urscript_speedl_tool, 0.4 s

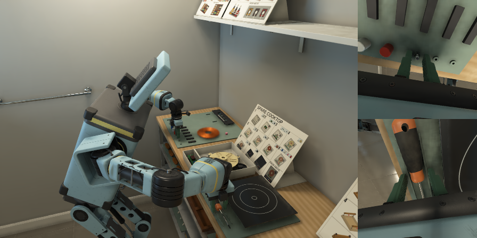R 137 830 885, -1 100 5, 96 -1 28, 44. L -42 824 1549, 0 100 0, 28 0 -96, 23. Base. Camera 855, -2 42 91, 100 4 0

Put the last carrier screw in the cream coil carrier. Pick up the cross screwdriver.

speedl(in_tool([-0.002, -0.001, -0.001, 0.00, 0.00, 0.00]), a=5) # right
rq_move(255) # right
speedl(in_tool([0.000, 0.000, 0.000, 0.00, 0.00, 0.00]), a=5) # left
rq_move(255) # left
set_base([0.000, 0.000, 0.000])
